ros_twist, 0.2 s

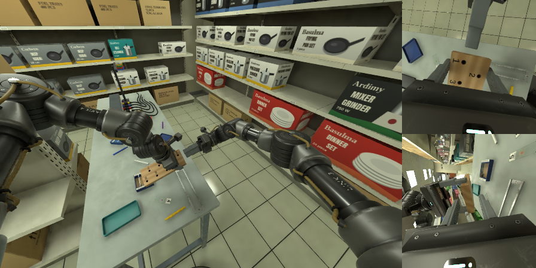R 578 73 1011, -41 87 -27, 39 -10 -91, 45. L 545 119 1002, 46 -25 -85, -82 -48 -31, 80. Base. Camera 136 1 1486, 78 1 -63, 1 -100 0

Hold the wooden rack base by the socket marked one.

right_twist: {linear: {x: -0.029, y: 0.056, z: -0.017}, angular: {x: 0.00, y: 0.00, z: 0.00}}
right_gripper: {position: 0.045}
left_twist: {linear: {x: -0.002, y: -0.003, z: 0.001}, angular: {x: 0.03, y: -0.01, z: -0.01}}
left_gripper: {position: 0.070}
cmd_vel: {linear: {x: 0.000, y: 0.000}, angular: {z: 0.00}}
